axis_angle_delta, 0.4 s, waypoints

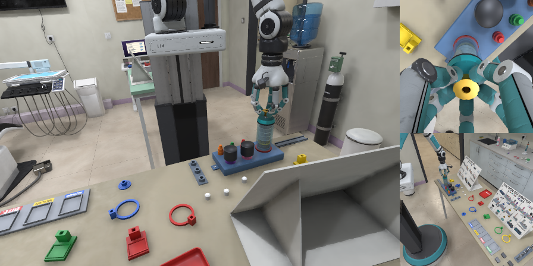R 456 283 1038, 0 0 -100, -100 0 0, 25, tips 0 -21 146, 19 -7 146, 12 16 145, -12 16 146, -19 -6 145. Base. Camera 1064 8 1319, -87 7 -48, 12 99 -7

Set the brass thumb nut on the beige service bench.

position: 0.0 0.0 0.2; rotation: 0.08 -0.08 0.99 0.4; gripper: 1.0; thumb: 0.0 0.9 -0.4; index: -1.2 0.3 -0.6; middle: -0.8 -0.8 -0.5; ring: 0.9 -1.0 -0.7; little: 1.1 0.2 -0.6
base: 0.0 0.0 0.0
